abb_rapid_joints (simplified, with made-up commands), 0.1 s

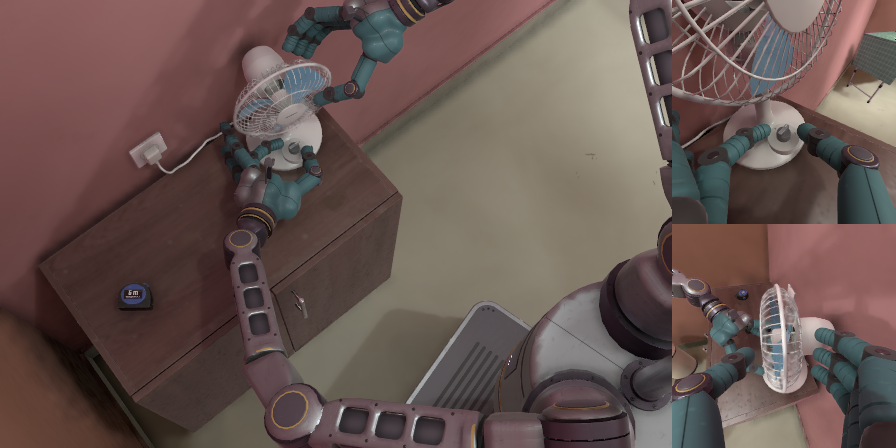R joints 31 49 14 88 48 36 -37, 870 -207 303, 46 68 -57, 85 -52 7, 101, tips 0 -66 232, 37 63 234, 0 63 234, -37 63 234. L joints 39 101 57 65 -25 29 -4, 872 -105 68, 32 -85 -41, -93 -35 1, 45, tips 0 38 232, 37 -164 206, 0 -35 235, -37 -164 206. Torso joints 259. Camera 259 475 1840, 22 -26 -94, -80 -60 -2
T_ROB_R: MoveAbsJ [30.9,49.4,14.3,88.1,47.5,35.7,-36.9], v10, fine, tool0;
T_ROB_R: g_MoveTo 100.8;
T_ROB_R: Set_thumb [0.0,-65.7,231.9];
T_ROB_R: Set_index [36.8,63.3,234.5];
T_ROB_R: Set_middle [0.0,63.3,234.5];
T_ROB_R: Set_ring [-36.8,63.3,234.5];
T_ROB_L: MoveAbsJ [39.1,101.4,57.4,65.2,-24.5,28.9,-4.3], v10, fine, tool0;
T_ROB_L: g_MoveTo 44.6;
T_ROB_L: Set_thumb [0.0,37.6,231.7];
T_ROB_L: Set_index [36.8,-163.8,206.4];
T_ROB_L: Set_middle [0.0,-35.3,234.7];
T_ROB_L: Set_ring [-36.8,-164.0,206.4];
Set_torso [259.2];

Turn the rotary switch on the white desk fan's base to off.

T_ROB_R: MoveAbsJ [30.9,49.7,14.5,88.1,47.8,35.1,-37.2], v40, fine, tool0;
T_ROB_R: g_MoveTo 102.1;
T_ROB_R: Set_thumb [0.0,-66.9,232.0];
T_ROB_R: Set_index [36.9,63.7,234.5];
T_ROB_R: Set_middle [0.0,63.7,234.5];
T_ROB_R: Set_ring [-36.9,63.7,234.5];
T_ROB_L: MoveAbsJ [38.9,101.7,57.3,65.0,-24.6,28.1,-4.4], v40, fine, tool0;
T_ROB_L: g_MoveTo 44.8;
T_ROB_L: Set_thumb [0.0,37.9,231.8];
T_ROB_L: Set_index [36.9,-163.6,206.2];
T_ROB_L: Set_middle [0.0,-35.7,234.9];
T_ROB_L: Set_ring [-36.9,-164.4,206.0];
